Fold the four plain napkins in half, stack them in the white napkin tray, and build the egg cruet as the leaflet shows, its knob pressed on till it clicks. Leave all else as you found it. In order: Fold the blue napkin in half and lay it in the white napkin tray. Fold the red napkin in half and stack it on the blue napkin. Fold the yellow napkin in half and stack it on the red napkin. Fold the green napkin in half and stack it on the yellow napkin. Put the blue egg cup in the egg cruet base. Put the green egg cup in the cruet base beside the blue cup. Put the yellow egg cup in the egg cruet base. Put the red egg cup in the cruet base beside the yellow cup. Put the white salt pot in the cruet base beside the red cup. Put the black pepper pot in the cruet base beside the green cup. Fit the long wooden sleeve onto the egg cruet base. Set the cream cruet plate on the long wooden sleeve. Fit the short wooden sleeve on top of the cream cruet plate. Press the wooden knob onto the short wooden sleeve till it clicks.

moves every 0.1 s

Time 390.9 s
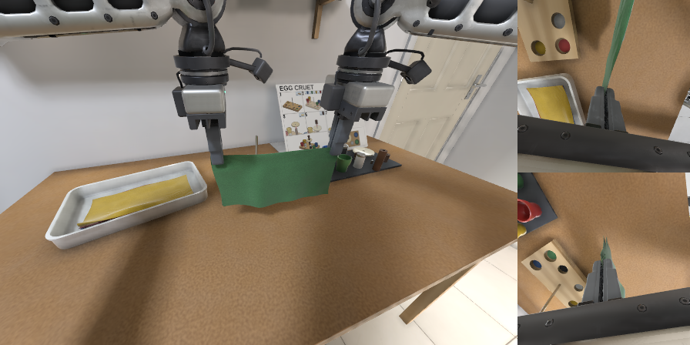C532 R537537330499600509515509401002e596497284 L481537321499600508515508401002e420495281 E493531

B500500531
R499500500 B500500547
R498500500 B500500559
L499500500 B500500566
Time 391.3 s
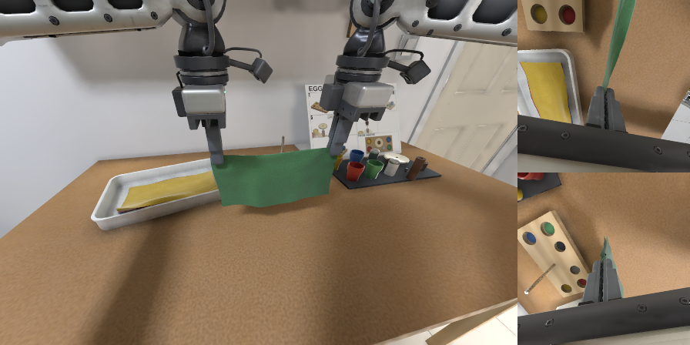C532 R537537330499600509515509401002e598497283 L480537321499600508515508401002e421495283 E493531

R499500500500499500500 B500500570
L499500500 B500500570
B500500565
B500500555
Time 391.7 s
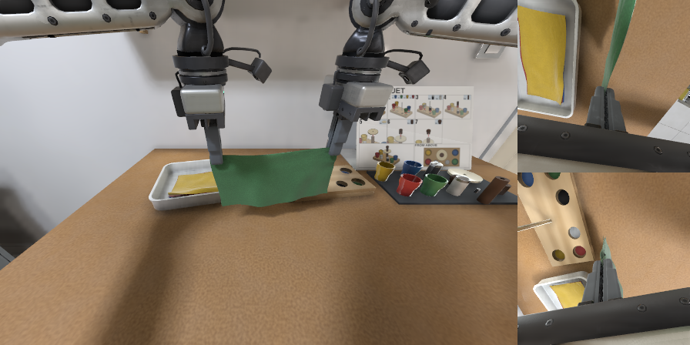C532 R537537330499600509515509402002e597497283 L480537321499600508515508401002e421495283 E493531

B500500542
R501500500 L501500500 B500500527
B500500512
R502500500 L502500500
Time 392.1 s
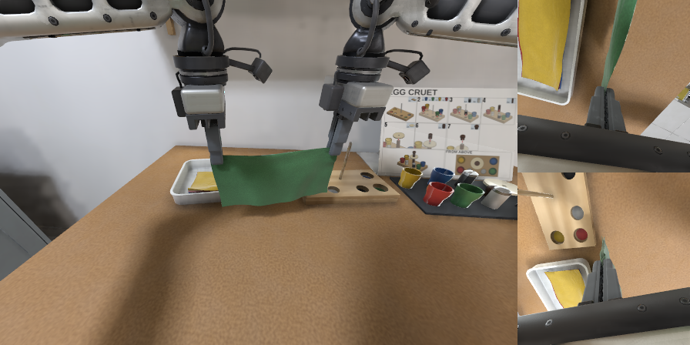C532 R537537330499600509515509402002e596497285 L480537321499600508515508401002e419495281 E493531

hold
hold
hold
hold
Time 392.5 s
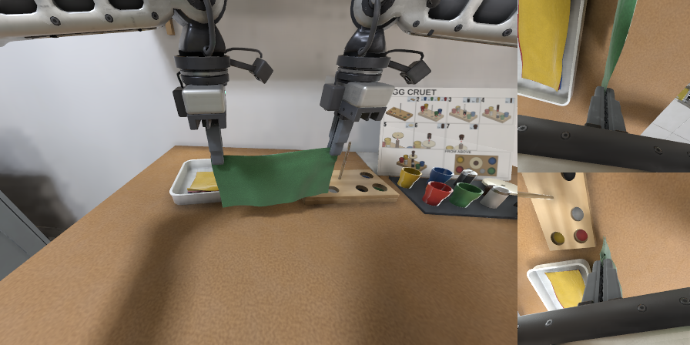C532 R537537330499600509515509402002e596497285 L481538321499600508515508401002e420495281 E493531

R492500505501500500500 L492500505501500500500
R484500510502500500500 L484500511503500500500
R478500513503501500500 L478500515504500500500
R478500514504501501500 L477500516503500501500
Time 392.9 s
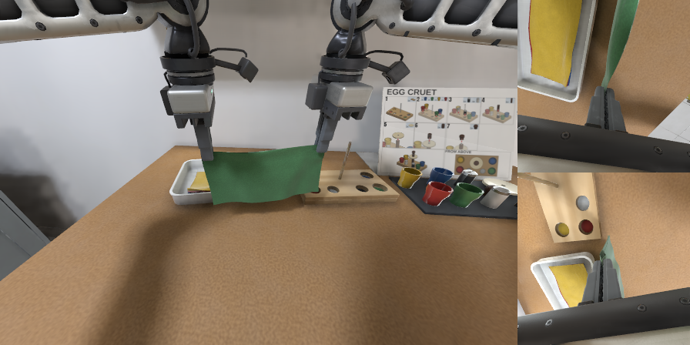C532 R530537334499599512515512402002e591496288 L474537326499599512515512402002e416496280 E493531

R476500516504501501500 L475500517504500501500
R474501517504501501500 L474501518504501501500
R473500517505501500500 L473500519504501501500
R474500518505500500500 L474500520505501501500
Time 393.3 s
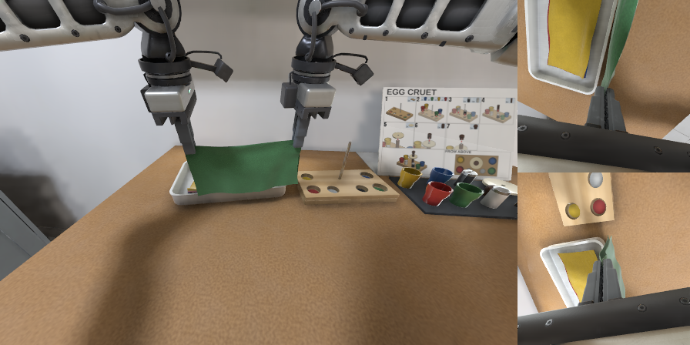C532 R519538341498598518513518403002e582495293 L463537334497598518513518403002e411498279 E493531

R475500519504500501500 L475500520505501501500
R477500520505501501500 L477501521505500501500
R481501521505501501500 L480501523505500501500
R485501523505500501500e481500506 L484501524505500501500
